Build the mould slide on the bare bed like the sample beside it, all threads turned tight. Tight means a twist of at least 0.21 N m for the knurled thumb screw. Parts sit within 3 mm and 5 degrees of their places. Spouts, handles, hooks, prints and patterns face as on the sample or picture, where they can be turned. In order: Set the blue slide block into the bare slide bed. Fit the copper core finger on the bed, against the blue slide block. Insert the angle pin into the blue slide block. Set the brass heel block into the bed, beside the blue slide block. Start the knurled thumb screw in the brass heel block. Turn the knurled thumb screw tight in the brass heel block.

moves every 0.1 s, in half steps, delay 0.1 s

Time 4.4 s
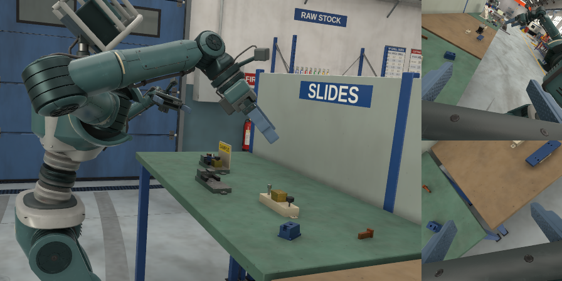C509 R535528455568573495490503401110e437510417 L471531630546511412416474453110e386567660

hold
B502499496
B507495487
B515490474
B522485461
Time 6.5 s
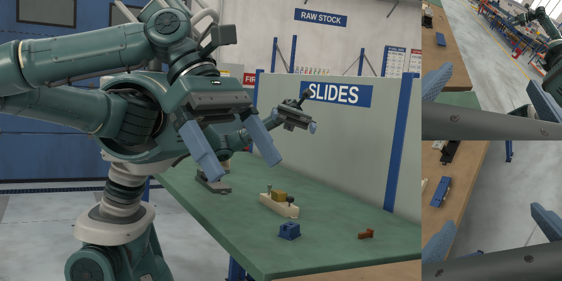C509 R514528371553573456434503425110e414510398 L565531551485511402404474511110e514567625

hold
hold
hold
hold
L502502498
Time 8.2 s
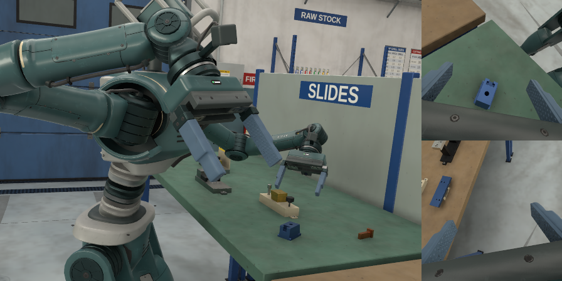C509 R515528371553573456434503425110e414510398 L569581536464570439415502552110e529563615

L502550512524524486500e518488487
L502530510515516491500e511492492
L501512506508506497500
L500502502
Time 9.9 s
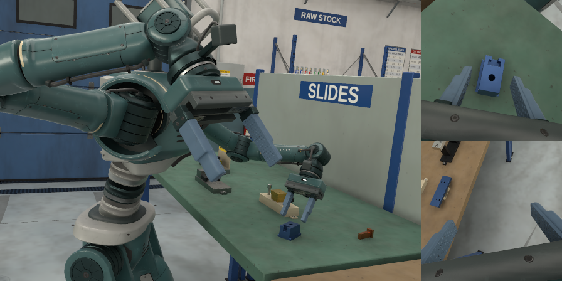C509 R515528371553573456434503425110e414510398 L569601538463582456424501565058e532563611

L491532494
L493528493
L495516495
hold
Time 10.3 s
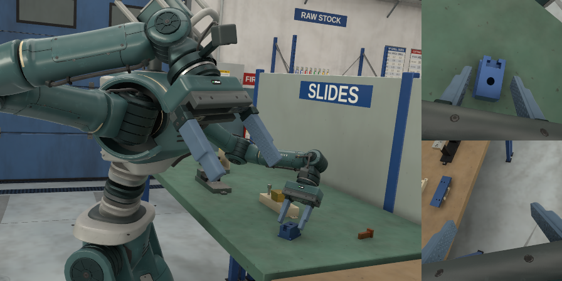C509 R515528371553573456434503425110e414510398 L567607537463582457424500565058e530566611

L500500500
L500500500500500500460
L500500500500500500460
L500500500500500500460
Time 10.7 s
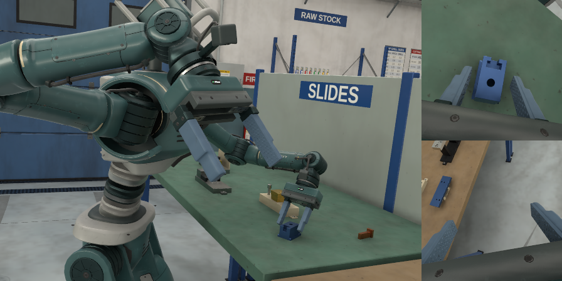C509 R515528371553573456434503425110e414510398 L566607537463582457424500565056e530566611

L500500500500500500460
L500500500500500500462
hold
hold
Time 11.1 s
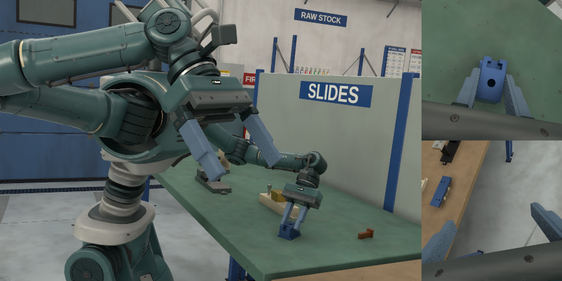C509 R515528371553573456434503425110e414510398 L566607537463582457424500565034e530566611

hold
L501478504500498500500
L502456510500494500500
L511440527498478500500
L515436550498462500500
L518446564500454500500
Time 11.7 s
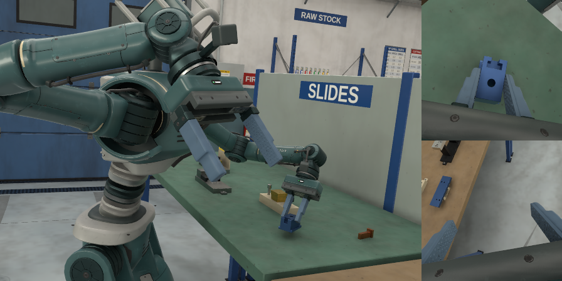C509 R515528371553573456434503425110e414510398 L567600540466582454420500559034e529563614

L516458564500452500500
L515468562498452500500
L513472563498452500500
L511476563500450500500
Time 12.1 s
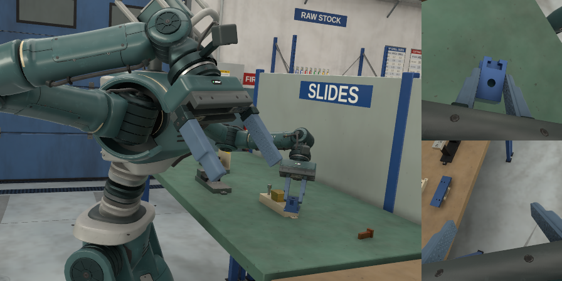C509 R515528371553573456434503425110e414510398 L571591554485582445404500527034e519557628

L511478563500450500500
L509480563500452500500
L507484564500452500500
L505484562500450500500
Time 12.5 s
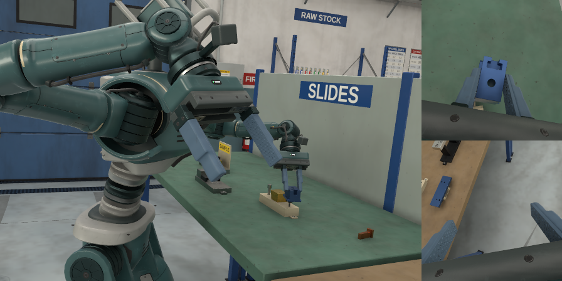C509 R515528371553573456434503425110e414510398 L574587568506582443401500490034e507547639

L503484560500450500500
L501486561500450500500
L499488561500450500500
L497488562500450500500
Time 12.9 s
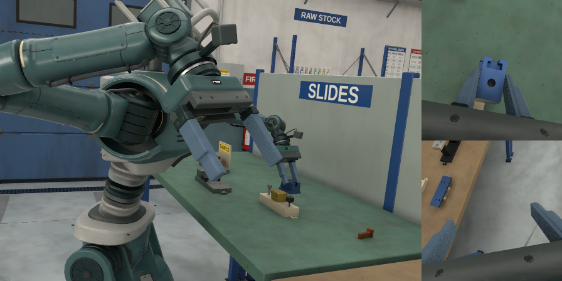C509 R515528372553573456434503425110e414510398 L574584581527582450412500453034e495530646

L496488560500450500500
L494490558500450500500
L490492557500450500500
L488492557498450500500
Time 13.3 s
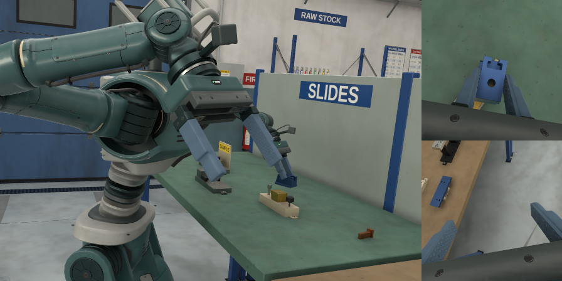C509 R515528372553573456434503425110e414510398 L574583594544582463435501424034e487511647

L486492555498450500500
L483492554500450500500
L481494552500450500500
L481496552500450500500
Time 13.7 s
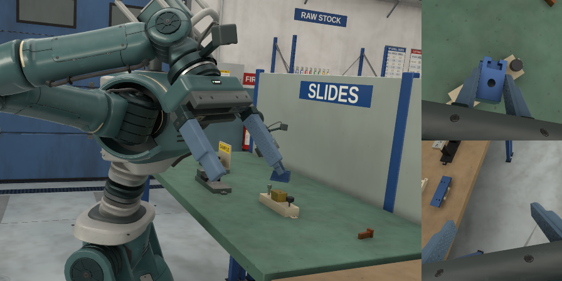C509 R515528372553573456434503425110e414510398 L571582606554582482468500405034e482498643

L477496553500448500500
L474496549500448500500
L472496548500450500500
L470498548500450498500
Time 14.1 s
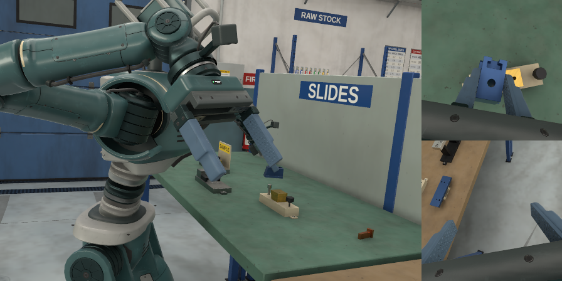C509 R515528372553573456434503425110e414510398 L566582618557582504505501400034e476496643

L468500546500448498500
L465500543498448500500
L463500543500450500500
L461502542500450500500
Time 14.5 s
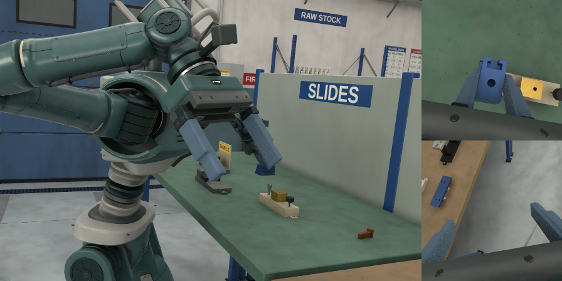C509 R515528372553573456434503425110e414510398 L559582628552582524543500409034e473498643

L458502538500450500500
L456504536500450500500
L456504536500450500500
L453504535500450500500
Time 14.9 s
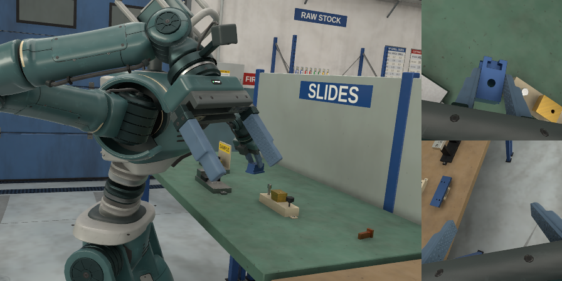C509 R515528372553573456434503425110e414510398 L550583637539582542573500432034e472498644

L451506533502450500500
L446508530502450500500
L446510528500450500500
L444510526500450500500
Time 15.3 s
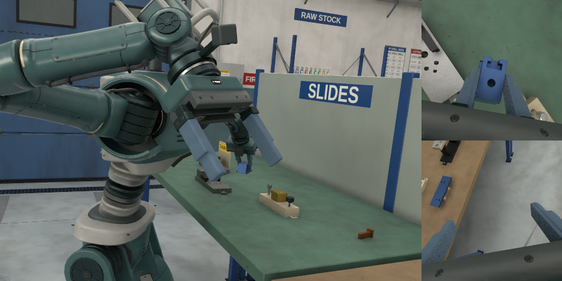C509 R515528372553573456434503425110e414510398 L540585644521582554593500464034e472499644

L443512524500450500500
L441516523500450500500
L441518521500450500500
L438526517500450502500
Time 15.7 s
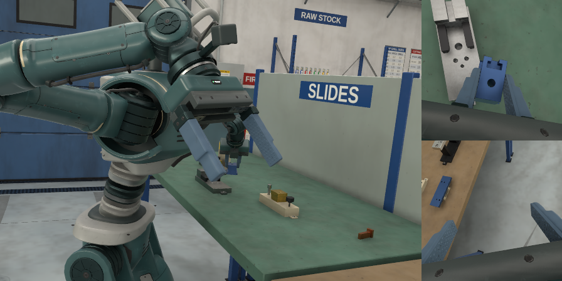C509 R515528372553573456434503425110e414510398 L527589650499582557600500501034e472499644

L442532514500454502500
L457534510502468500500
L474532505502482500500
L490518500500492500500
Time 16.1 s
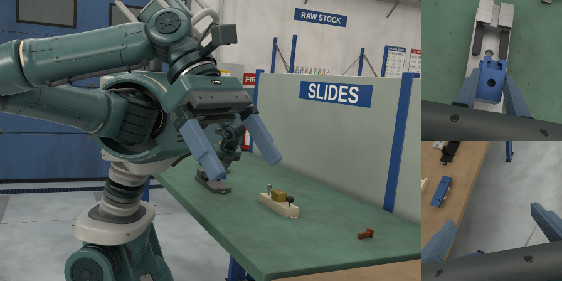C509 R515528372553573456434503425110e414510398 L516596654481582554594500533034e473501645

hold
L500496498
hold
hold
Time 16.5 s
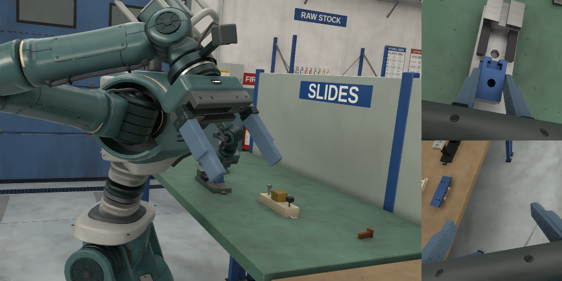C509 R515528372553573456434503425110e414510398 L514599654479582553593500537034e474502645

hold
L501510506
L500522512
L494516523
L488504535
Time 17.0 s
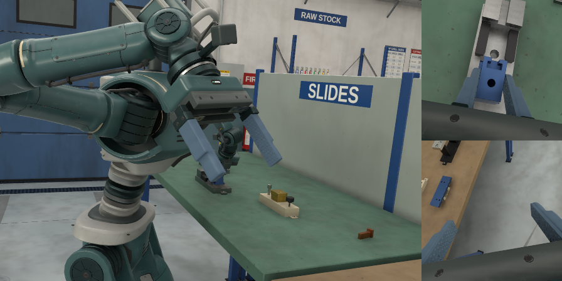C509 R515528372553573456434503425110e414510398 L514602655479582553593500536034e475504646

L483496542
L483496544
L485496539
L484496535
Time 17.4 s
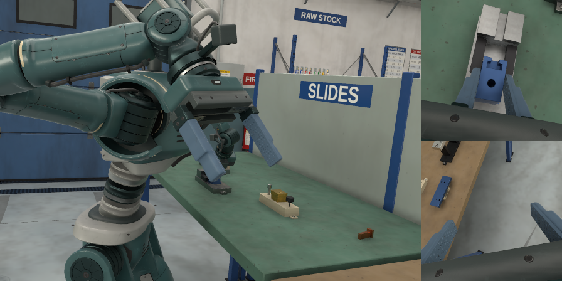C509 R515528372553573456434503425110e414510398 L511603664479582553593500536034e473501645

L487496531502500500500
L492496522
L496496511
hold
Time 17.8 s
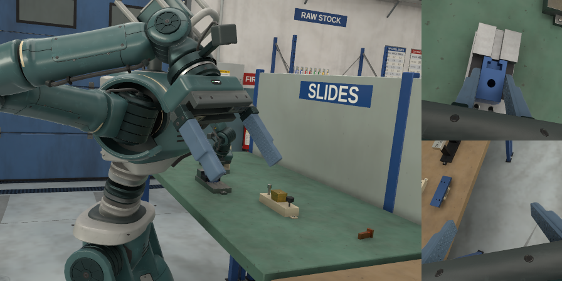C509 R515528372553573456434503425110e414510398 L508603670479582553593500536034e472499644

hold
L498498502500500500516
hold
hold
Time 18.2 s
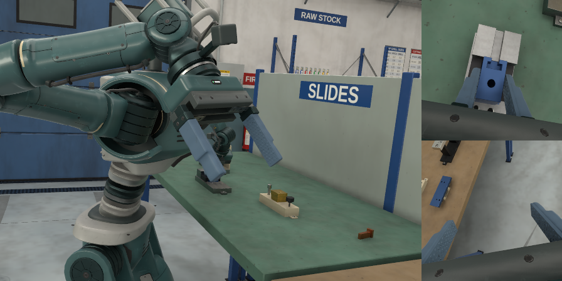C509 R515528371553573456434503425110e414510398 L508602671479582553593500537038e472498644

hold
L502502498
hold
hold
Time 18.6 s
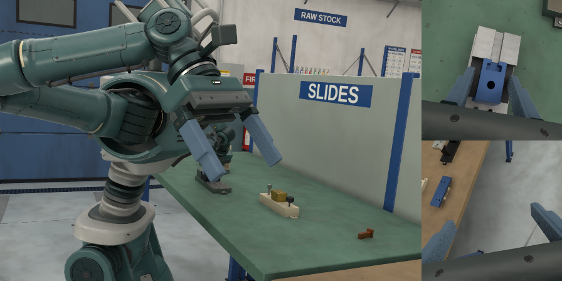C509 R515528371553573456434503425110e414510398 L508602671479582553593500537050e472498644

hold
L501484496
L503468491
L503452493
L502446498
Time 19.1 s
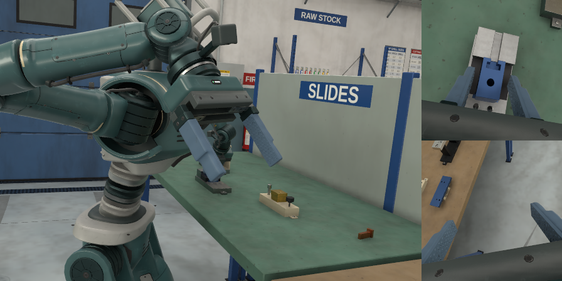C509 R515528372553573456434503425110e414510398 L508599670479582553593500536050e470497643

L500452498
L500464500
L500480500
hold
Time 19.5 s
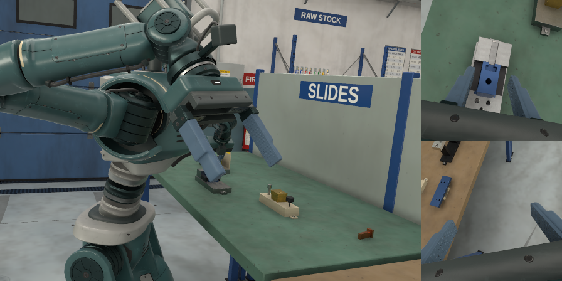C509 R514528371553573456434503425110e414510398 L509589669479582553593500536050e466491640

hold
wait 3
B500497498
B502491494
B503484490
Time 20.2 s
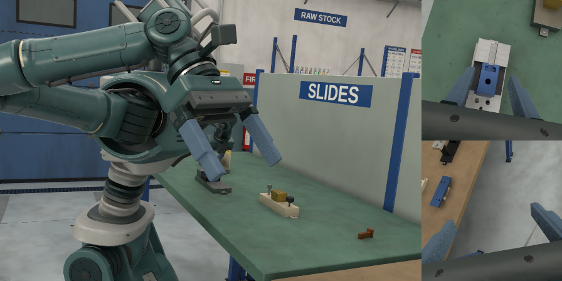C509 R514528371553573456434503425110e413510398 L509588669479582553593500536050e466490639

B504478486
B505473482
B506469480
B506466478
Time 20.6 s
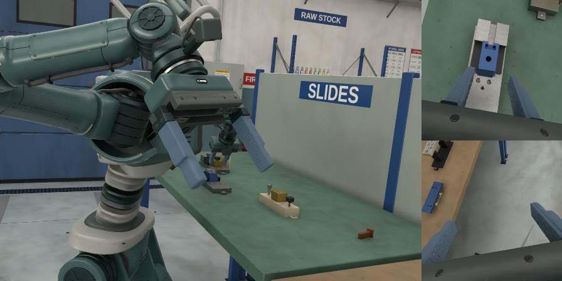C509 R509528360551573454431503428110e409510391 L515588658481582554595500533050e471490630

B507466478
B507466478
B506468479
B505470480
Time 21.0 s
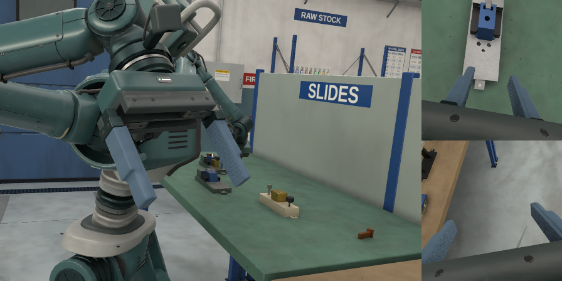C509 R499528341548573451426503432110e401510379 L525588638485582555597500526050e479490613

B505474483
B504480487
B503486491
B501492495
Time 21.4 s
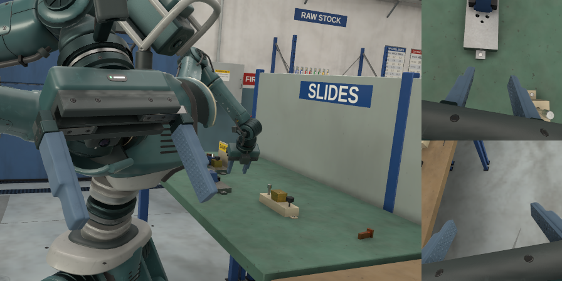C509 R490528327545573449423503436110e395510370 L532588622488582556598500521050e485490600

hold
hold
hold
hold
